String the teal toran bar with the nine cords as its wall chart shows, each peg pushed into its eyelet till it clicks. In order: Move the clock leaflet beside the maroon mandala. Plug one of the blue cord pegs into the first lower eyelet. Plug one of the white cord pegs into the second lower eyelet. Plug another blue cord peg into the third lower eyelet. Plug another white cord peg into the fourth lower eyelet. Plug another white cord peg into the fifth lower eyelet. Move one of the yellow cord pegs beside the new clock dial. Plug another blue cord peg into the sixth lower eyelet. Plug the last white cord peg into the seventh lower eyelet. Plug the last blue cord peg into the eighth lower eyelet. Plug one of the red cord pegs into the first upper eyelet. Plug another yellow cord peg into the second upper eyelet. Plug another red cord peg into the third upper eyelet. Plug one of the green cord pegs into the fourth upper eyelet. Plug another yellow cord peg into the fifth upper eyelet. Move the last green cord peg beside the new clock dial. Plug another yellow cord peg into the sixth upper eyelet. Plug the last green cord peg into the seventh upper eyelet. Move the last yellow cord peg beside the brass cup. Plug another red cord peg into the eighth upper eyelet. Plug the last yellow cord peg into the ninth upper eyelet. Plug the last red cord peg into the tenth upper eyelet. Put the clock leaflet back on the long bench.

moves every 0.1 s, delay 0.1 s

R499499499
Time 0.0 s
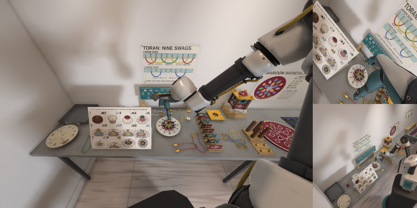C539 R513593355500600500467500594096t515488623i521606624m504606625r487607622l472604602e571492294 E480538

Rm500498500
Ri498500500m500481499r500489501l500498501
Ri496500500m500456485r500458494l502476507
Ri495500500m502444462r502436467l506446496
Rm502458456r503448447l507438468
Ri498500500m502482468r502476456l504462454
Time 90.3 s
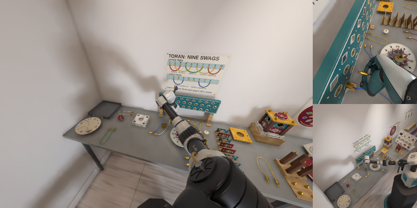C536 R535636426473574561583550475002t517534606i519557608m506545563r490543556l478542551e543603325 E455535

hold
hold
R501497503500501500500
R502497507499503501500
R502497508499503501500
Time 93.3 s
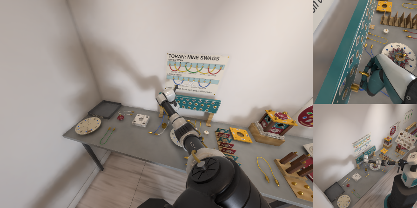C536 R536635430475575561581551471002t518534606i518557608m506545563r490543556l478542551e538600328 E455535

R503503502505489498500
R503502503504490498500
R503500502
R501498503
R501498503501500500500
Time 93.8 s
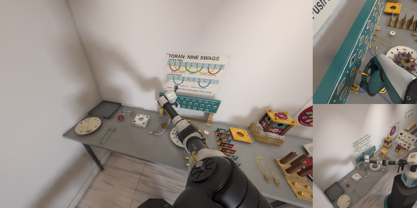C536 R537636431470573562585549483002t518534606i518557608m506545564r490543557l478542551e542602326 E455535

R500498503
R501498502
R501497501
hold
Rt500505498
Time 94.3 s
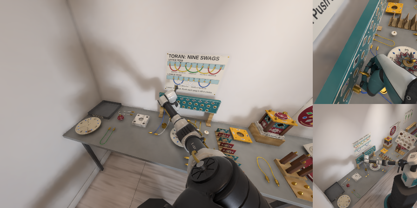C536 R538637433470572562585550483002t517534606i518557608m506545564r490543557l478542551e541601327 E455535

Ri501494497r500500499
Rt501507497i501493496m500500499
Rt501508497
R500498500t502509496i502491495
R501498502
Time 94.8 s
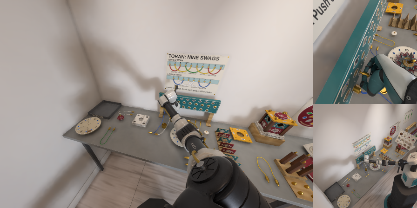C536 R538636433470572562585550483001t517534606i518557608m506545563r490543556l478542551e541601328 E455535

R501498503
Rt502509496
hold
hold
hold
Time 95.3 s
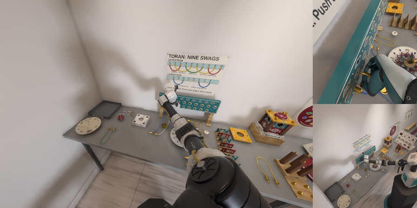C536 R538636434470572562585550483001t516535606i519557608m506545563r490543556l478542551e540600329 E455535

R501498501
R501498502
hold
R501498502
hold
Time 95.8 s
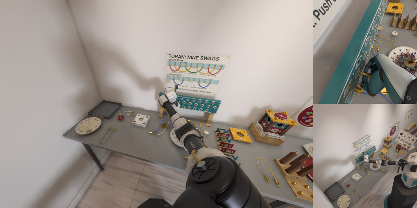C535 R538636435470572562585550483001t516535606i519557608m506545563r490543556l478542551e539600329 E455535

R501498501
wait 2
R499498493
R497499486500499500500
R496502480500496498500
R495504479500492496500t502506497i501493496
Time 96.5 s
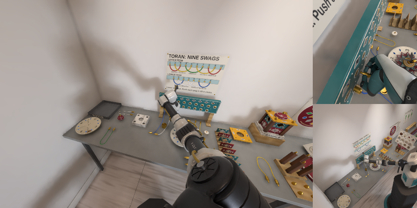C536 R538637433470572562585550483001t517535606i519557608m506545563r490543556l478542551e541601327 E455535

R496509483499486494500t502504498i500496497
R498514489499480492500
R500519495499475490500m500500501
R501522497499472489500
R501523498500472488500
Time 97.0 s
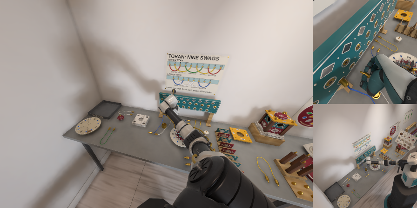C536 R536643427464577553592540505001t518534606i518557608m506545563r490543556l478542551e550606321 E455535

R501523498501472488500i501495497
R501522498502472488500i501495498
R501523497502471488500
R501524496503470487500t501505498i501494497
R500525495503468487500t501506497i501493496m500500499
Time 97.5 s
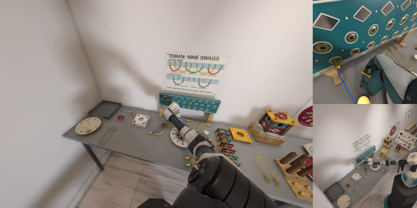C536 R536655426459584535585522547001t518534606i519557608m506545564r490543556l478542551e554609317 E455535

R500524494504470487500t501508497
R500523494505473488500t501509496i502492495
R498524495504480491500i502491495
R497525498503486494500
R495525500502492497500
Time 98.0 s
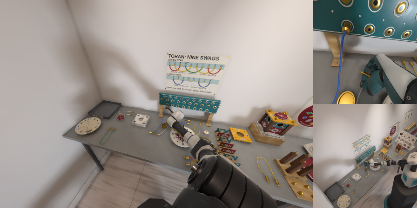C536 R536667423464591522558503582001t518535606i519557608m506545563r490543556l478542551e556612313 E455535

R495522500t501506497i501493496
R496514499t501507496i501492495
Rt500504498i500495497
hold
Rt501505498i501495497
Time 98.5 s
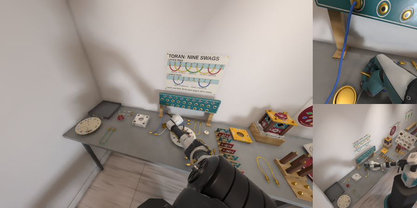C536 R535676424465591521551500586001t518535606i518557608m506545563r490543556l478542551e549614313 E455535

Rt501506498i501494497
Rt501507497i502493496
Rt501508497i502492496
Rt500504499i500496498
Rt499500500i499500500
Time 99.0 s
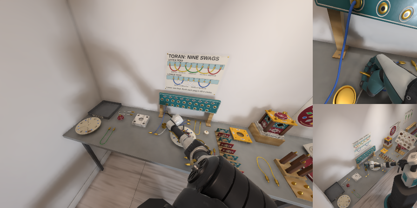C536 R535677424465591521552500586001t518534606i519557608m506545563r490543556l478542551e549614313 E455535

Rt500497501i499502500
Rt500495501i499504500
Rt500493501i499509500m500499503r500499502l500499501
Rt500493501i499509499m500499506r500498504l500499504
R499497499500500499500t500498500i500505500r500499503l500499503
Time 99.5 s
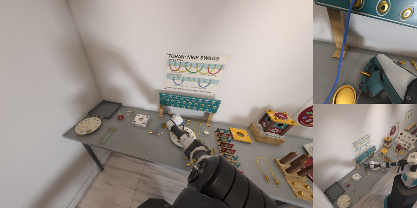C536 R535677423465591521552501586008t518530607i518561608m506544563r490543556l478541551e549614313 E455535

Ri500501500m500500506r500499506l501499505
Rm500500506l500500503
Ri500499500r500499505l500500503
R501497498m500500503r500500502l500500502
R503495495r500500502
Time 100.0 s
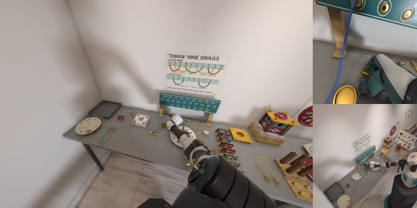C536 R535677424465591521552500586012t518528607i518566608m506543573r490541564l478540557e549614313 E455535

R505493494
R506493493l501500501
R504494495
Rl500499501
hold
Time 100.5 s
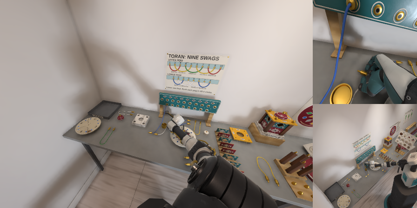C536 R537675422465591521552500586012t518528607i518566608m506543574r490541566l479540559e554614311 E455535

hold
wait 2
R500498498
R501497498
hold
hold
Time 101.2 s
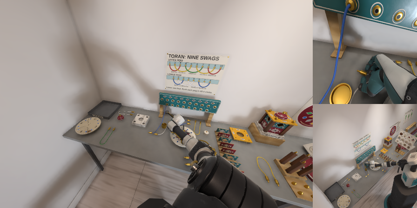C536 R537675421465591521552500586012t518528607i518566608m506543574r490541566l478539560e554614311 E455535

hold
R498502501
R497506503
R496506503
R497502501
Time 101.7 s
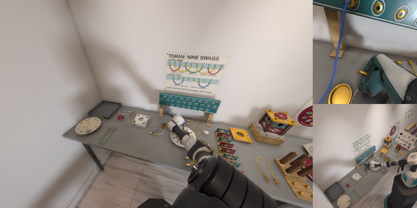C536 R537677422465591521552500586012t518528607i518566608m506543574r490541566l478539560e552614312 E455535

R499500499
hold
Rt499500500
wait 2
Rt499505500i500495500
hold
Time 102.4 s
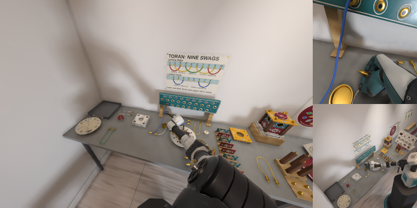C536 R537677423465591521552500586011t518528606i518566608m506543574r490541566l478539560e551614313 E455535

Ri501495500
Ri501495500
Rt500502500i501495500
Rt500498500i500495500
Rt500500499i500498499
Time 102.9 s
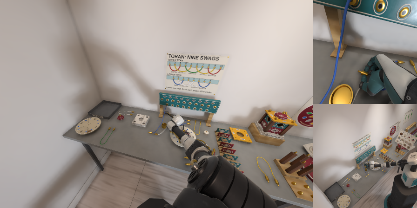C536 R537677423465591521552500586003t518532607i519558608m506543574r490541566l478539560e551614313 E455535

Rt500504498i501495497m500500498r500500498l501500499
Rt501509496i502493495m500500497r500500497l501500497
Ri501493496m500500497
R501491498t500506497i500493497m500500497r500500497l501500497
R503479498501500500500t500503499i500496499m500500497r500500497l501501497
R505468497500502501500m500500497
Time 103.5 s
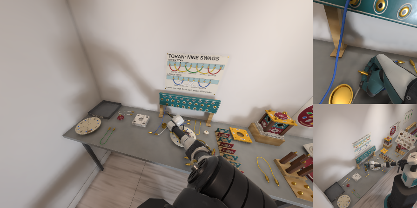C536 R537677423465592521552500586001t518534605i519557607m506544571r490540563l479539557e551614312 E455535

R504465496499505504500m500500497r500500497l500500498
R502467496497511508500m500500497l500500498
R499472497495517513500t500503498i501495497m500500497r500501497
R497474499493523517500m500500497
R496473499491528520500m500501498r499501498l500501499
